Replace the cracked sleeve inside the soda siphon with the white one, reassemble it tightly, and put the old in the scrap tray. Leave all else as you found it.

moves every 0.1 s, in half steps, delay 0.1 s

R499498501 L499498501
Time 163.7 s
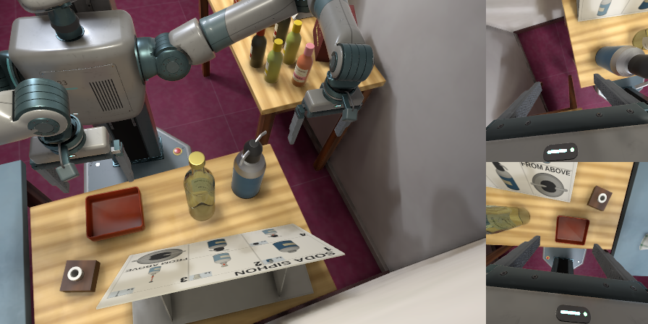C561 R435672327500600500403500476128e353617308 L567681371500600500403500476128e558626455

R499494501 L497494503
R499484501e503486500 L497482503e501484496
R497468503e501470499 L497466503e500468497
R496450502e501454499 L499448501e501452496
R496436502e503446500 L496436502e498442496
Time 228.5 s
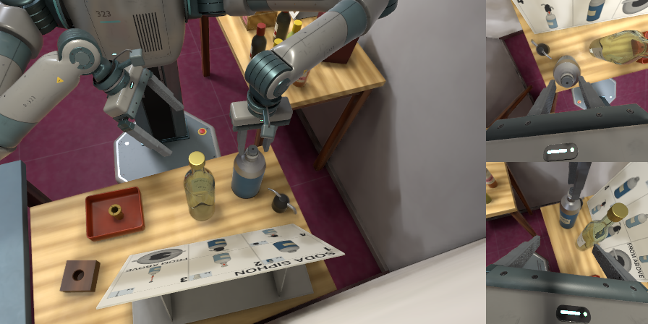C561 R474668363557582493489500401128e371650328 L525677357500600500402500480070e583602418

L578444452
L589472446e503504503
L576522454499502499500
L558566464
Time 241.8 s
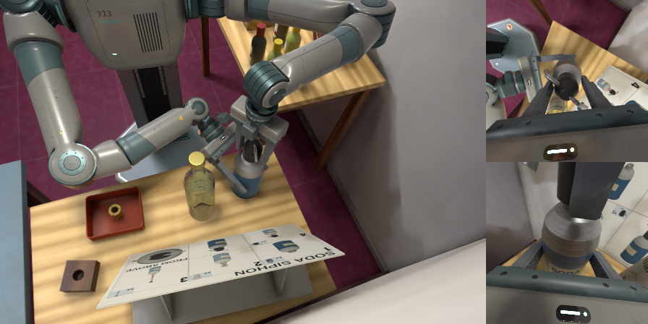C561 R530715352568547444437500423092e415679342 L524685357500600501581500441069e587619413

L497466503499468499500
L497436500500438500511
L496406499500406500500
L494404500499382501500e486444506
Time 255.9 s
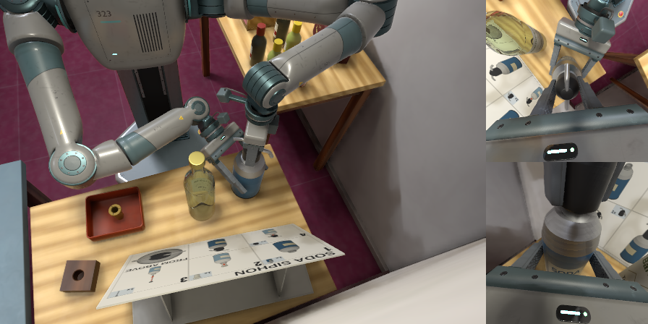C561 R530715352568547443436500423092e415679342 L524685357500600500521500598049e586612415

L496500502500544497500
L496500502500546497500e498500496
L496500502500544497500
R499498501500500500500 L499498501500498500500
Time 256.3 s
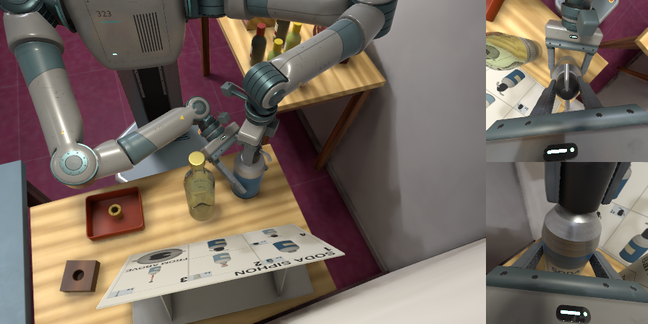C561 R530715352567547442434500425092e415679342 L524685357500600500543500590050e586613414

hold
hold
hold
hold
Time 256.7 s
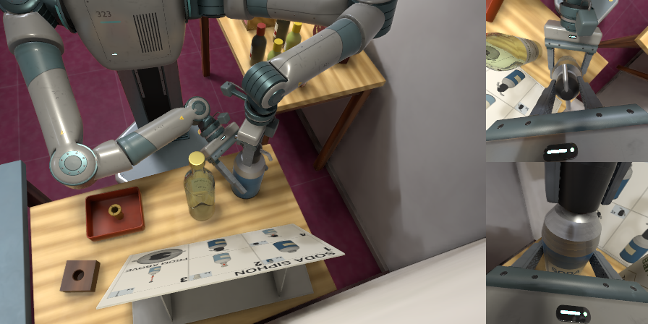C561 R530715352568547443436500424092e415679342 L524685357501600500541500591049e586612415

L496498502500502500500
L496498502500506500500
L497498503500510500500
R497498503500500500536 L497498503501512501524
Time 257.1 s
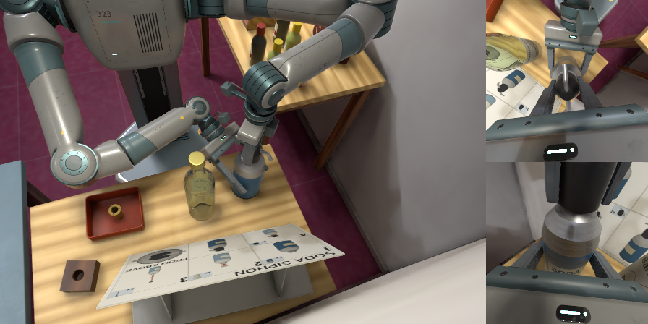C561 R530715352567547442435500424092e415680342 L524685357501600500542500591049e586612414

hold
hold
hold
R496496502 L497496500
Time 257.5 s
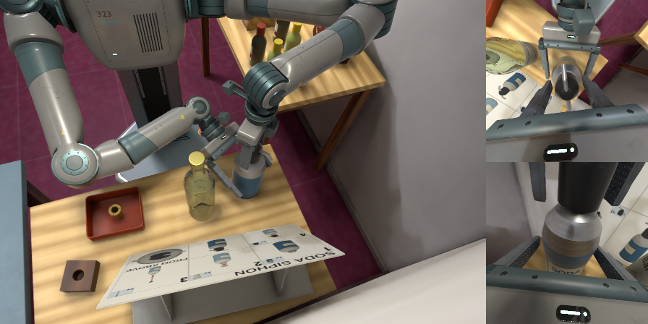C561 R530715352567547442435500424128e416680342 L524685357500600500546500589073e586613414

R489490509 L497488500
R477482519 L499474501499500499505
R457468537 L499452501
R438456552e487490491 L497430503500500500505
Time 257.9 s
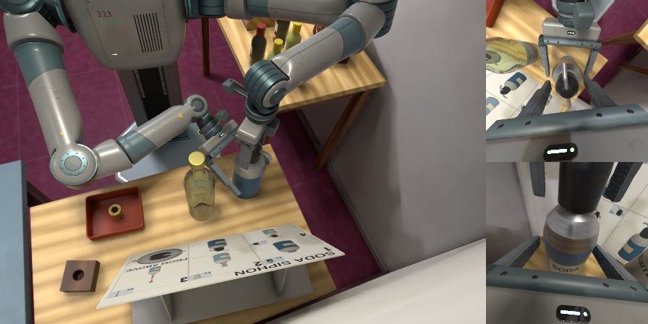C561 R528713354567547443435500424128e415680342 L524683357500600500546500589078e586612415

R423446565e490488490 L496412502
R416442569e494488492 L496400502500500500503
R415442571e501490496 L499402501
R419444566e508492500 L499408501
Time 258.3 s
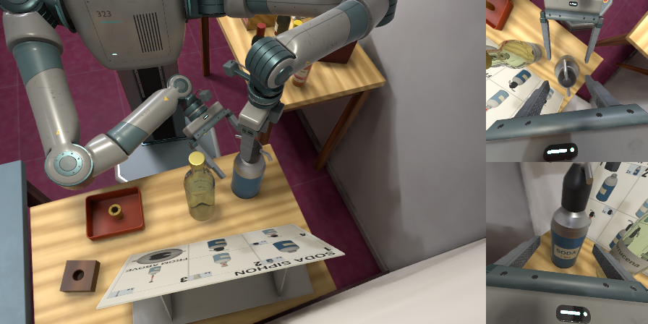C561 R515705364567547443435500424128e413678341 L524669357500600500546500589086e584607416

R435456555e511494502 L499428501
R453468538 L499450501
R474482522 L497472500
L497486500
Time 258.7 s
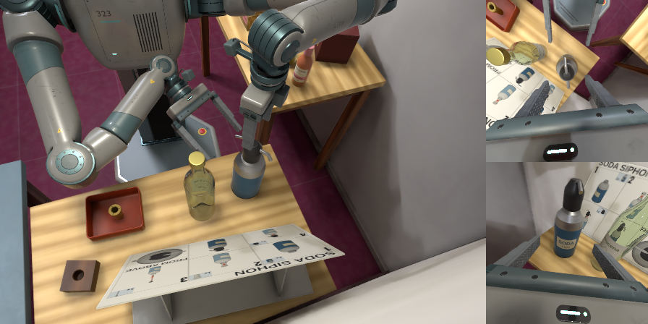C561 R505698373567547443435500424128e415677341 L524657357500600500546500589086e583601417

hold
hold
hold
hold
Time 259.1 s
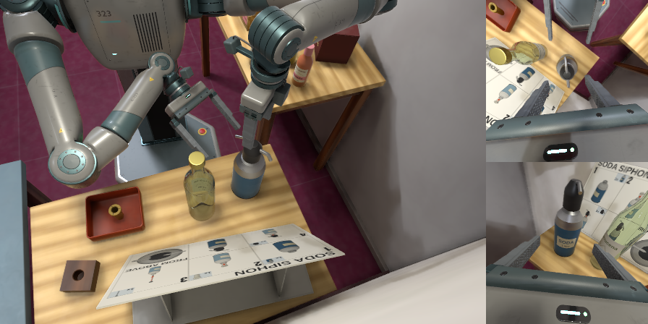C561 R504697374567547443435500424128e416677341 L524656357500600500546500589086e582600417

hold
hold
hold
hold
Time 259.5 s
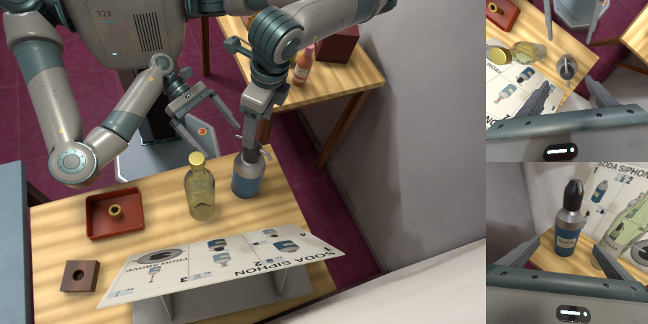C561 R504697374567547443435500424128e416677341 L524656357500600500546500589086e582600417

hold
hold
hold
hold
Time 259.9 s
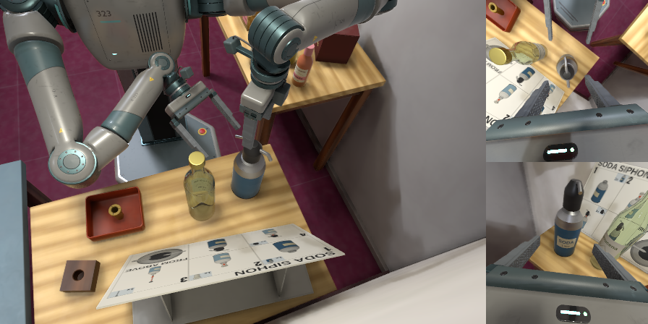C561 R505697374567547443435500424128e416677341 L524656357500600500546500589086e582600417

done
